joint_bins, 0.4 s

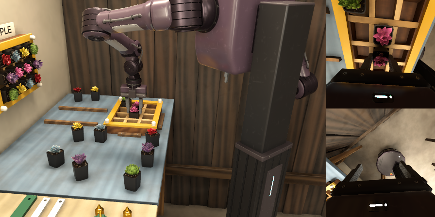R joints -29 6 10 141 24 -114 41, 277 -304 972, 0 0 -100, -93 -36 0, 110. L joints 79 35 -110 90 -63 -9 -76, 463 167 866, 0 0 -100, -65 -76 0, 45. Torso joints 832. Base. Camera -611 787 1411, 74 -54 -40, -58 -81 2

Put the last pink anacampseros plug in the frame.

128 128 128 128 128 128 128 255 127 128 128 127 129 128 128 140 128 128 128 128
